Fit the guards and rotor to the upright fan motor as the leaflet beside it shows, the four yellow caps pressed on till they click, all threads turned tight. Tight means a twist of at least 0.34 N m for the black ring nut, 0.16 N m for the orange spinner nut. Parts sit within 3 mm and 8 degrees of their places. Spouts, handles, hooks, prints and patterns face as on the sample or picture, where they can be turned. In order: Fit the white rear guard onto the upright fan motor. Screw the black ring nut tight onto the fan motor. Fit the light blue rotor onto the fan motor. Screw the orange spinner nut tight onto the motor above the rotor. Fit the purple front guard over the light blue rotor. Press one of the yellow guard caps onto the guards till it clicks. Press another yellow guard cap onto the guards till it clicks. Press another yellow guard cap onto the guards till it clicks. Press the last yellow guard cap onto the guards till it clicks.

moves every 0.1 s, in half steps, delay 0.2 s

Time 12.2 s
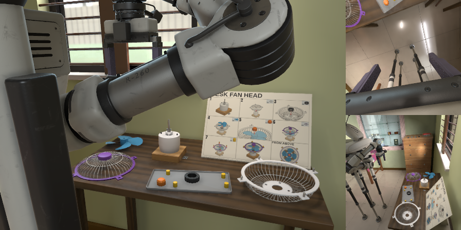C515 R478517400500600500591500459110e525497334

hold
B503502501
B511508504
B521516507
B532524511
B541531513
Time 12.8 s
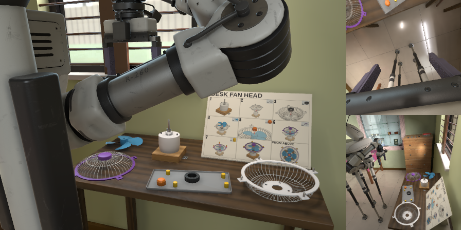C515 R476517405500600501592500460110e524497340

B548537516
B552540517
B553541518
B552540517
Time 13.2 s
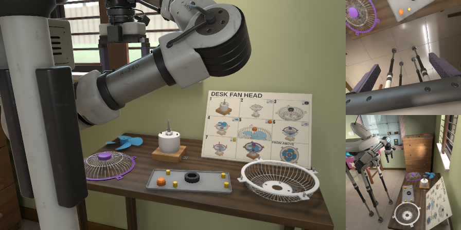C515 R466517431500600500593500464110e516497367

B548537516
B542532515
B534526512
B525519509
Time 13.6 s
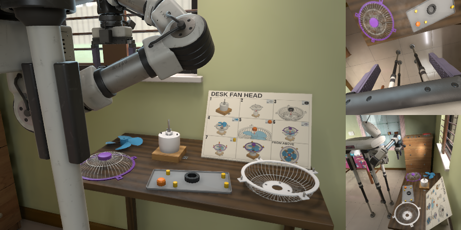C515 R453517458500600500595500468110e507497396

B515511505
hold
hold
hold
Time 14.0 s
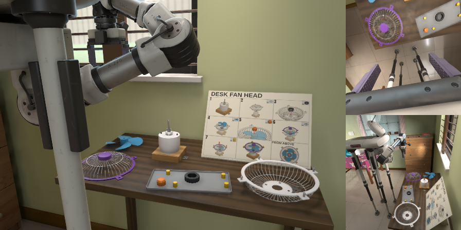C515 R448517467500600500595500470110e503497407

hold
hold
hold
hold
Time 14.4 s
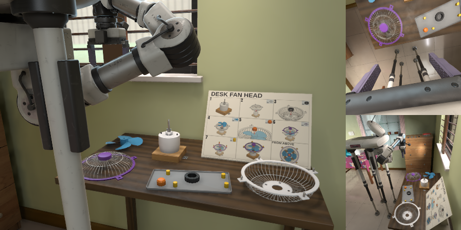C515 R449517467500600500595500470110e503497406

E493501
E470506
E439513
E410520
E399522
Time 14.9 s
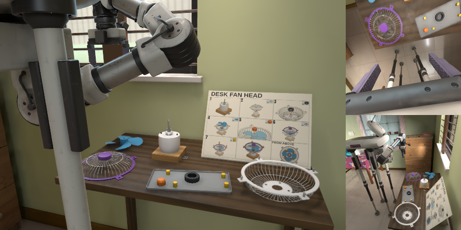C515 R449517467500600500595500470110e503497406

E410520
E439513
hold
hold
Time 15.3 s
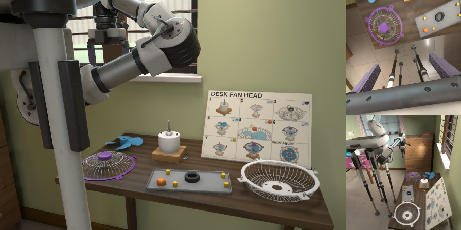C515 R449517467500600500595500470110e503497406

hold
hold
hold
hold
R517510495500500500460e498502474
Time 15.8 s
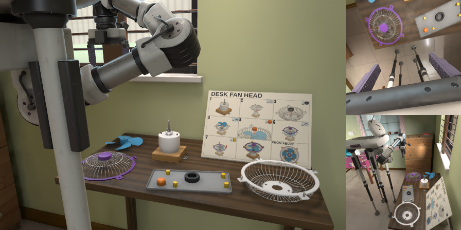C515 R449517467500600500595500470110e503497406

R537522487500502500460e494504443
R566540480500506500460e484504403
R587552474500514500460e474506380
R603562468500532500460e465510372
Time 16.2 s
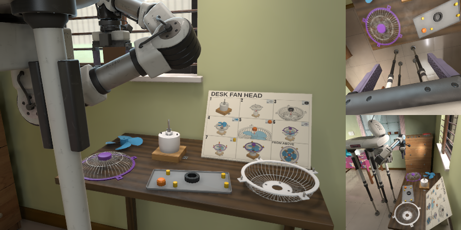C515 R456522465500600500595500468090e502498396

R611566464500548500468e456506383
R613566464500560500500e459512402
R615566465501566499500e468522424
R615568465501568499500e476530441
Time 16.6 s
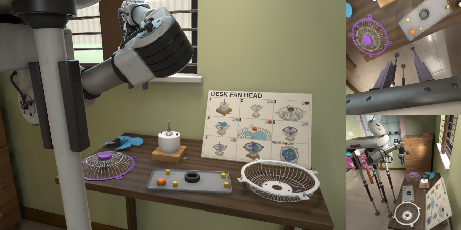C515 R478535458499600500581501442044e494500372

R615568465499570499500e481526452
R613566464499570499500e485522465
R613566464499568499500e488520473
R615568465501568499500
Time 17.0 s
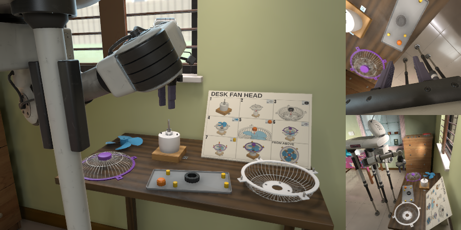C515 R501549450499600500545500411044e490505362

R615568465500570497500
R615568465499570499500
R613566464499570499500
R615568465501570499500
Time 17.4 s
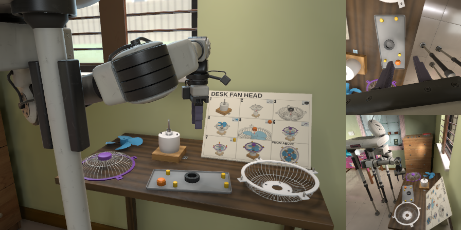C515 R524563442499600500498500400044e490510359

R615568465500568497500
R613570467499568499500
R610570467499566499500
R602572469500554497500
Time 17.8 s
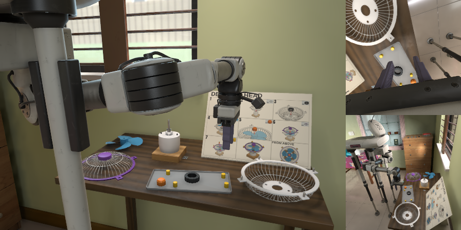C515 R547577434499600500452500412044e493517362

R589570473500538497500
R562560484501520499500
R533546494500508500500
R513526502
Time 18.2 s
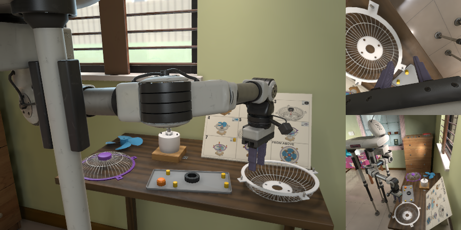C515 R564591428499600500429500430044e498525368

hold
hold
hold
R500516500500500497500
R501534499
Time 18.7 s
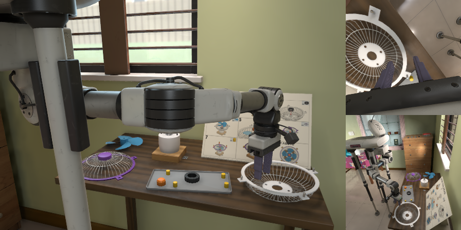C515 R566594428499600500428500430044e499527369

R502548496
R501548499
R500540500
R500526500
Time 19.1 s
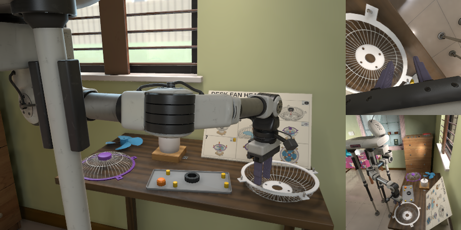C515 R566601427500600500428500430044e499531369

R501512499
R500504500501502499500
hold
hold
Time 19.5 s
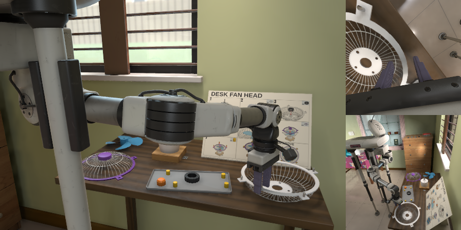C515 R566606427500600500428500430044e499532369

R500500500500500500460
R500500500500500500460
R500500500500500500460
hold
R500500500500500500471
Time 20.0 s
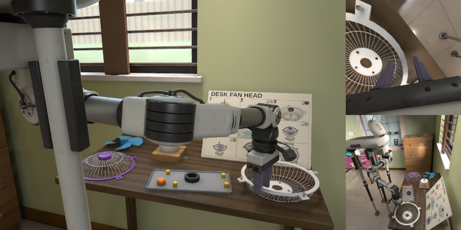C515 R566606427501600501428501431037e499532369

hold
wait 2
R501496499
R504482496
R510464488
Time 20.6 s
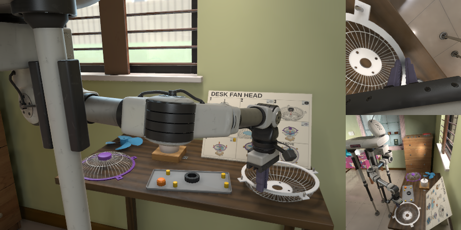C515 R566606427501600501428501431010e499532369

R530450462500498500500
R551440434500492500500
R561428422500482500500
R557414429499472499500
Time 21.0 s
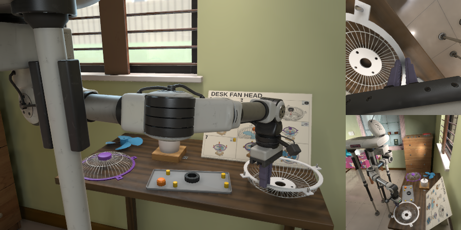C515 R570598422500600500429500430010e498528369

R524402476500462497500
R487398528500454497500
R454412574500448500500
R438432598500446500500
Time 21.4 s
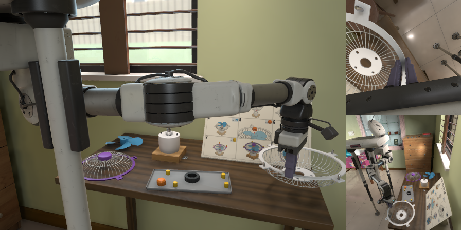C515 R578581413501600501446501416010e498520369

R430448610500446500500
R429454611500448500500
R427458613501448501500
R427460613501448501500
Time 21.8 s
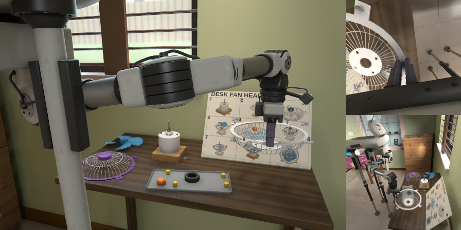C515 R566567432501600500481501402010e499513373

R428462614501448501500
R428462614500448500500
R427460613500448500500
R427460613501448501500
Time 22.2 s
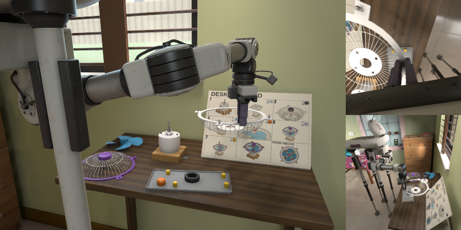C515 R551559455500600500518500402010e502509382

R427464613501448501500
R428468614503448500500
R427482616501450499500
R427500613501450501500
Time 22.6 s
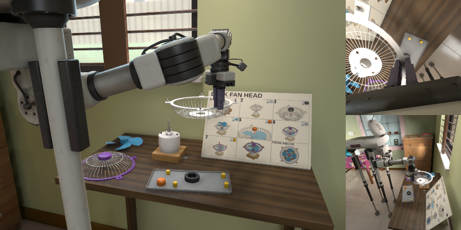C515 R536551479500600500553500415010e505506397

R435540600501450501500
R448574580501454501500
R470594547500466500500
R488592519503478500500
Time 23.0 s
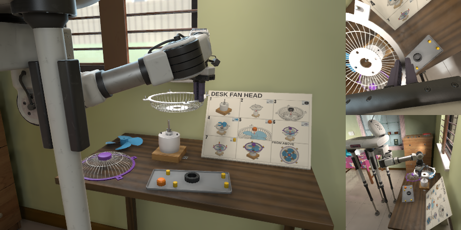C515 R522554500500600501580500439010e508510414

R499572501503490500500
R500546497
R500520500
hold
